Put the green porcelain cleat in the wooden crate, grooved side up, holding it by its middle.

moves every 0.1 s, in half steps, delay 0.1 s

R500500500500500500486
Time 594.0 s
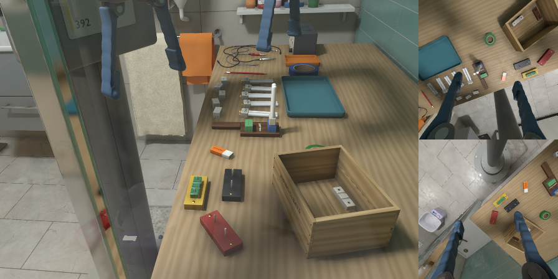C532 R473548375500600500564500577124e408496325 L538552435500600500436500423124e556499516

R504506502500502500500
R509514507500506500473
R516530516501516502500
R525546522501526502462
R533562529502536503500
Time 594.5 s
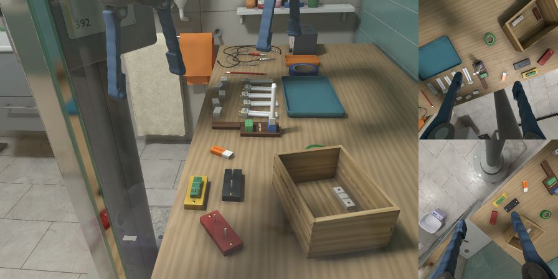C532 R474550376500600500567500575098e409497325 L538552435500600500436500423124e556499516

R538576533504544502487
R538586533504548502500
R537590531503550501486
R531594528503550501500
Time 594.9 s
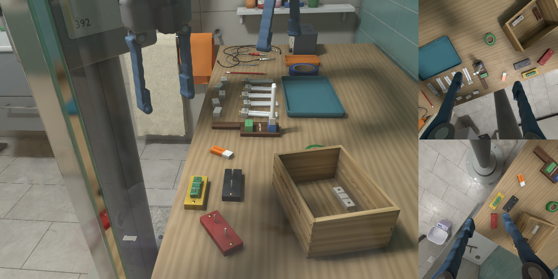C532 R480561381498600502581500558070e417505326 L538552435500600500436500423124e556499516

R529596525504552500487e527586510
R525600522504552500500e518592510
R521600520504550500500e511592510
R516602516504550500500
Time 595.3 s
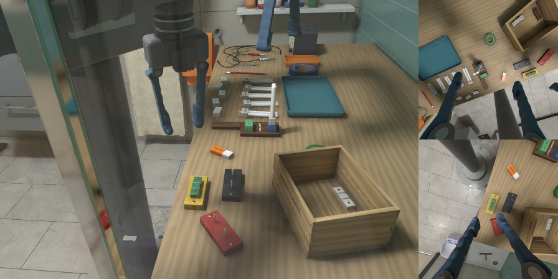C532 R485577385498600505595500532043e423518328 L538552435500600500436500423124e556499516

R514602512504550500500
R510598508504548500500
R507590508503544498500
R505574504502534499500
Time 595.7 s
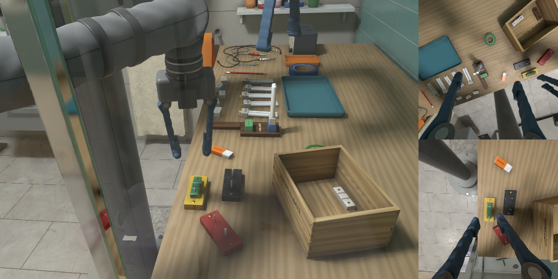C532 R488593387499600507600501505043e423531330 L538552435500600500436500423124e556499516

R501558502502524499500
R501538502
R500522500
hold
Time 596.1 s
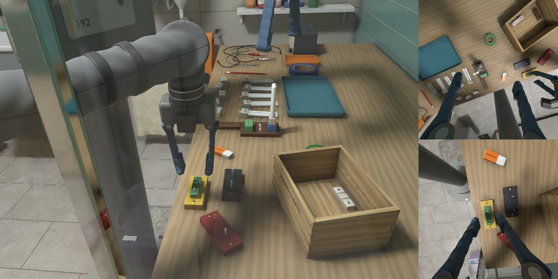C532 R488603388500600509599501489043e421539331 L538552435500600500436500423124e556499516

hold
hold
R500502500
R500510500
R500522500
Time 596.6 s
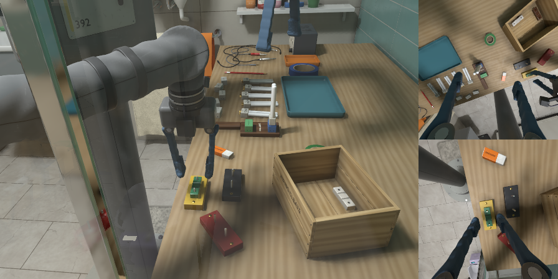C532 R488605388501600509599500488043e421540331 L538552435500600500436500423124e556499516

R500538500e492528507
R498550501
R498546501
R500536500499500498500
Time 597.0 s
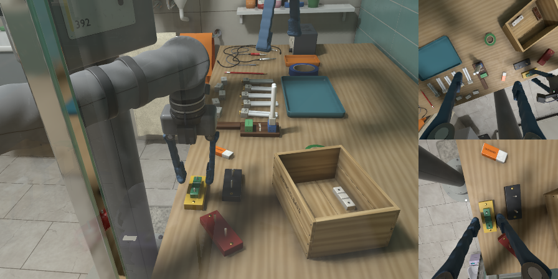C532 R488610388501600509599500488043e420543332 L538552435500600500436500423124e556499516

R501522502
R500514500
hold
hold
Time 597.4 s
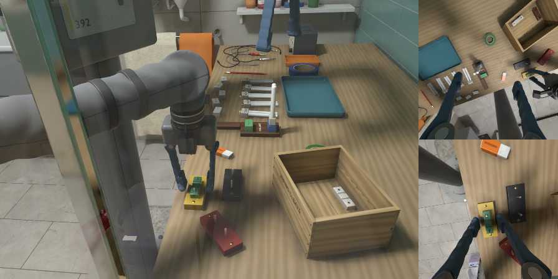C532 R488615388501600509599500488043e420546333 L538552435500600500436500423124e556499516

hold
R500500500500502500460
R500500500500502500460
R500500500500500500460
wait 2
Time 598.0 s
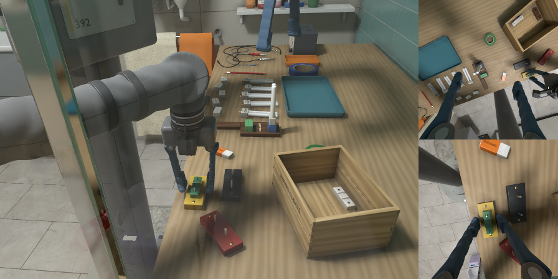C532 R488615388501600508599500488043e420546333 L538552435500600500436500423124e556499516

R500500500500500500469
hold
hold
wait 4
R500490500
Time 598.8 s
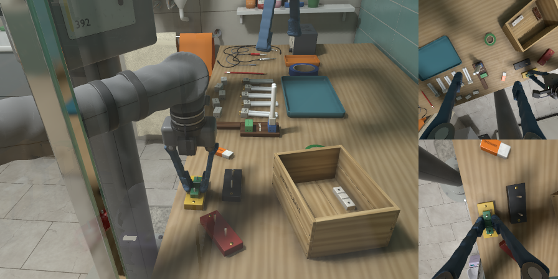C532 R488615388501600508599500488017e420546333 L538552435500600500436500423124e556499516

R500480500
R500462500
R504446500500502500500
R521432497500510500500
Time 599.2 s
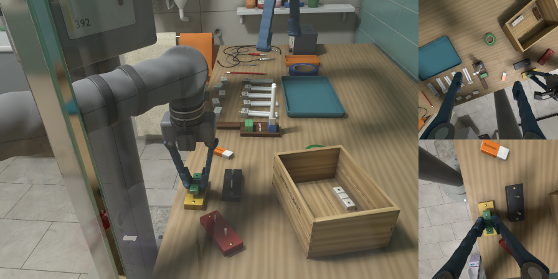C532 R488611388502600508599499488017e420545333 L538552435500600500436500423124e556499516

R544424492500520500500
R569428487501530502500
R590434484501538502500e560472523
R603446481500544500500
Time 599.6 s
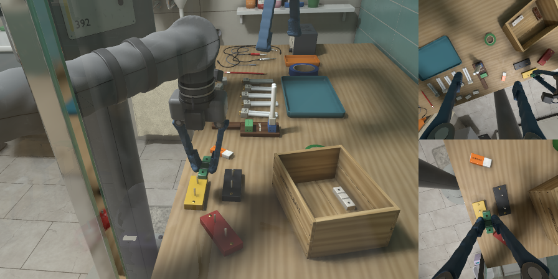C532 R495600386502600508597500477017e424539332 L538552435500600500436500423124e556499516

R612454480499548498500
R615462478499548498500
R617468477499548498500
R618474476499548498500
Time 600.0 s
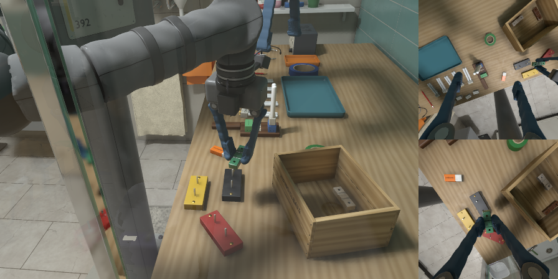C532 R513593383503600508588501452017e436535338 L538552435500600500436500423124e556499515

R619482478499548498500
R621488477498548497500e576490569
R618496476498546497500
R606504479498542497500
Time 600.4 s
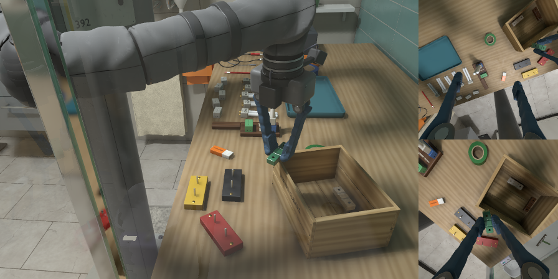C532 R532589379505600507572501431017e448531347 L538552435500600500436500423124e556499515

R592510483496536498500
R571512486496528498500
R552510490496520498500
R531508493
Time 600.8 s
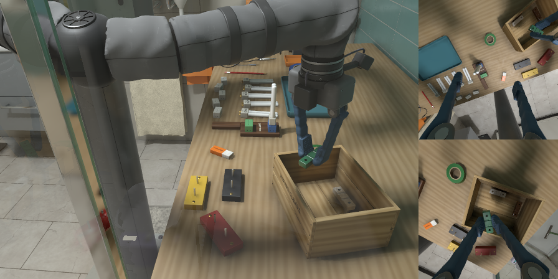C532 R547591377506600505557501418017e459530360 L538552435500600500436500423124e556499515

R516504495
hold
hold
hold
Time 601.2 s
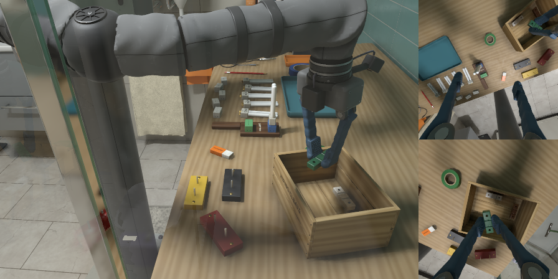C532 R549591376507600504555499416017e462529363 L538552435500600500436500423124e556499516

hold
R493506500499500503500
R487516501497500507500
R484540500494500513500
R488564500490500518500
R493588500490500518500
